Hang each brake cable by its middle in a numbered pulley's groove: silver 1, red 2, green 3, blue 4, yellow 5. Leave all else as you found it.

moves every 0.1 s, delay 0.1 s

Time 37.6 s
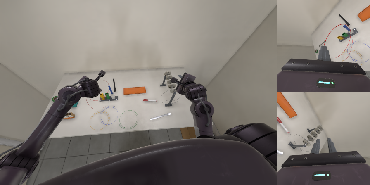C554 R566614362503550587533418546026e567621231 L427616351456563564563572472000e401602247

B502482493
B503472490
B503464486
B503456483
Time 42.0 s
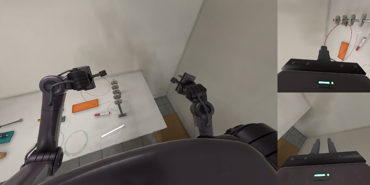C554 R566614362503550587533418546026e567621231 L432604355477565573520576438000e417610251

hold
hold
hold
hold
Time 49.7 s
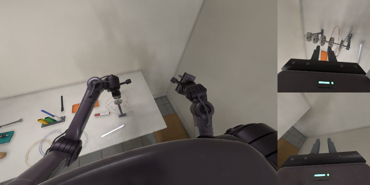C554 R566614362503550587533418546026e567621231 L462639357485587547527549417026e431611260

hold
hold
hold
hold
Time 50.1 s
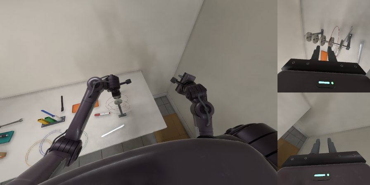C554 R566614362503550587533418546026e567621231 L462639357485587547527549417026e432611260

hold
hold
hold
hold
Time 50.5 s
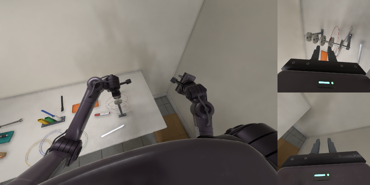C554 R566614362503550587533418546026e567621231 L462639357485587547527549417026e432611260

hold
L488504496500496498500
L476509493499493495500
L463513491497490493500
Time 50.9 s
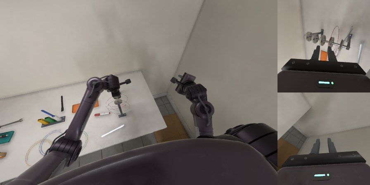C554 R565614362503550587533418546026e566621231 L458640356485587546531548418026e430612257

L455516489496487491500
L450519487496484490500
L447521487496483491500
L446521487496483491500
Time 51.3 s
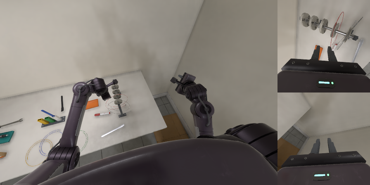C554 R566614362503550587533418546026e567621231 L439648352489592538554538425026e430615251

L446521486495483492500
L449522483495484493500
L452525480494486493500
L457528475493488494500
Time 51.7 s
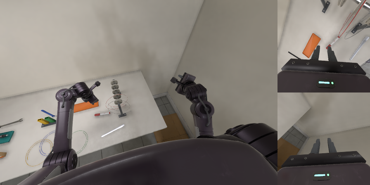C554 R566614362503550587533418546026e567621231 L418657346491595530573526437026e428616248

L461530471492490495500
L463532467492492496500
L465533465492493496500
L465531463492494497500
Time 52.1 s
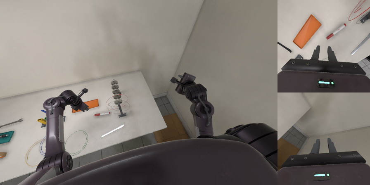C554 R566614362503550587533418546026e567621231 L401671334496598518584513447026e424616245

L464527462493495498500
L463524460495496499500
L463522459496497499500
L463519458497498499500
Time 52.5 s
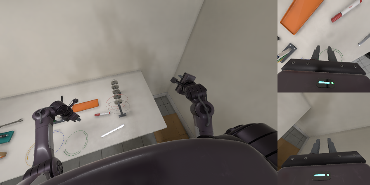C554 R566614362503550587533418546026e567621231 L383685315499600506588504453026e415615237

L464518459497498500500
L468516463497498500500
L473513469497498500500
L481509478
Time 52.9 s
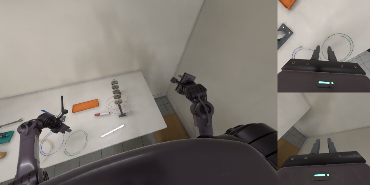C554 R566614362503550587533418546026e567621231 L367693299500600502590501456026e408612231

L489505486499500500500
L496502493
hold
hold
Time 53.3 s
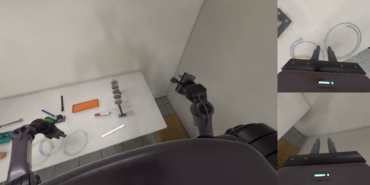C554 R566614362503550587533418546026e568621231 L363695294500600500590500456026e407611230

hold
hold
hold
L503499500
hold
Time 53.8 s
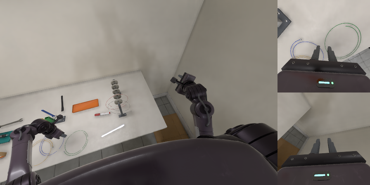C554 R566614362503550587533418546026e567621231 L363696294500600500590500456026e407611230

hold
hold
L501507498500498500494
L502516498500496500500
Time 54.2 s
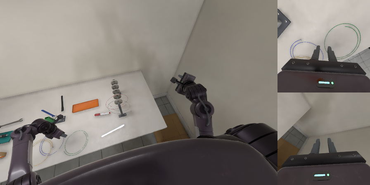C554 R566614362503550587533418546026e567621231 L363696294500600500590500456026e407611230

L503522498500496500500
L503524498500496500500
L502520498
L501514499501499501500
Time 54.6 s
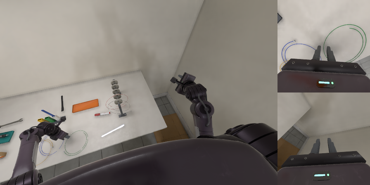C554 R566614362503550587533418546026e567621231 L364707293501600500592499462020e407611232

L501509499
L501505499
L501501499
L501500499500500500480
